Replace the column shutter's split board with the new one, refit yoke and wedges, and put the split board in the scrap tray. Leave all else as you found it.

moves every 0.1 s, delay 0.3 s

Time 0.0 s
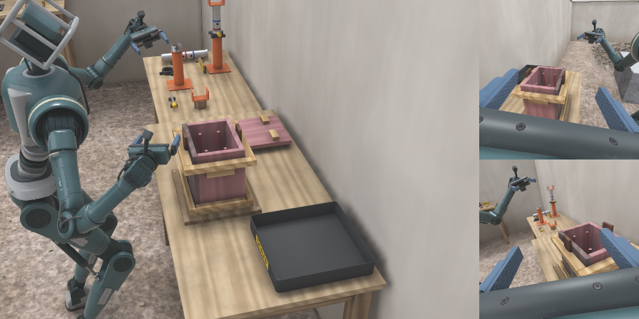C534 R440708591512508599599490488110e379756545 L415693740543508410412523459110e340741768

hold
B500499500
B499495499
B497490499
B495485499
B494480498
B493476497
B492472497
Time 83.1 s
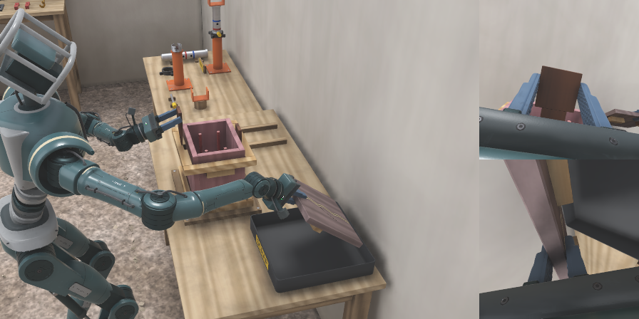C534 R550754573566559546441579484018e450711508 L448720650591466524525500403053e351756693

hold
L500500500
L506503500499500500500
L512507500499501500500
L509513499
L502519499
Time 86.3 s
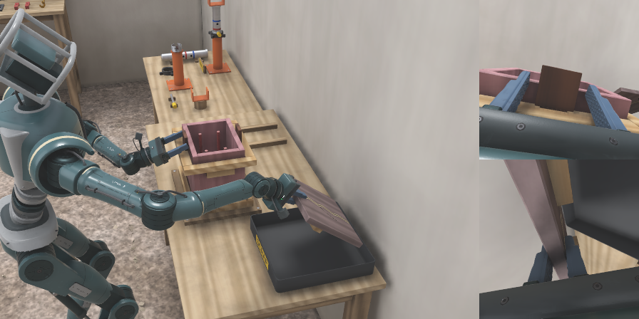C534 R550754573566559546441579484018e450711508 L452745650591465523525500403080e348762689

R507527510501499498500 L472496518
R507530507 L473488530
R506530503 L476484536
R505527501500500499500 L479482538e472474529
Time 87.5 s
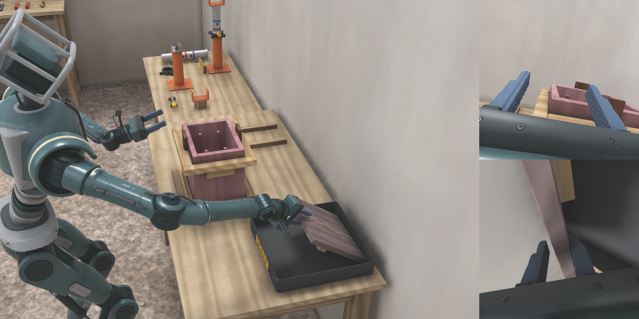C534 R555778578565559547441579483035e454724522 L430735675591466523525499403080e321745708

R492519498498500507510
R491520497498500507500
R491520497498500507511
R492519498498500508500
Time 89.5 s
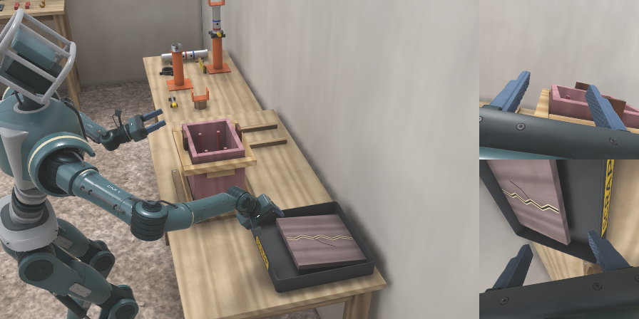C534 R525776571547578542422559478080e445713499 L429735675591466523525499403080e321746708

hold
hold
hold
hold
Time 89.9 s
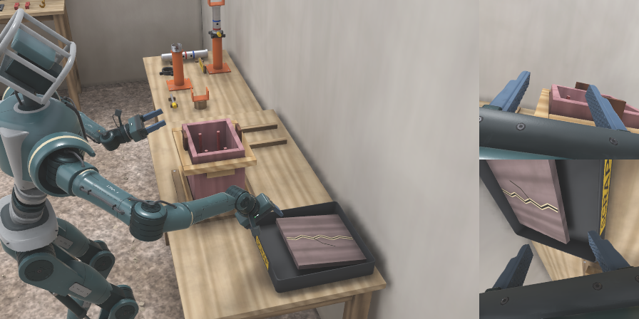C534 R525776571547578542422559477080e445713500 L429735675591466523525499403080e321746708

hold
hold
hold
hold
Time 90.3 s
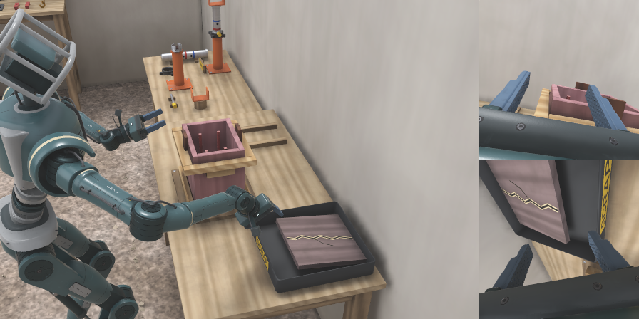C534 R525776571547578542422559477080e445713500 L429735675591466523525499403080e321746708

done
